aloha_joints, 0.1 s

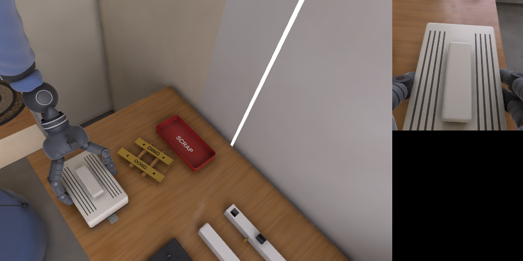R joints 128 -9 -135 129 -69 10 4, 572 -111 39, 26 -58 -78, -91 -41 0, 114, tips 0 -68 177, 15 68 178, -15 68 178. Torso joints 458. Base. Camera 655 -484 784, 29 52 -80, 94 -29 15
[2.238, -0.149, -2.359, 2.251, -1.201, 0.166, 0.077, 0.75, 0.000, -0.068, 0.177, 0.015, 0.068, 0.178, -0.015, 0.068, 0.178, 0.458, 0.000, 0.000, 0.000]

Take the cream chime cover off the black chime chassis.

[2.240, -0.147, -2.358, 2.253, -1.200, 0.164, 0.078, 0.65, 0.000, -0.026, 0.173, 0.015, 0.033, 0.177, -0.015, 0.033, 0.177, 0.458, 0.000, 0.000, 0.000]
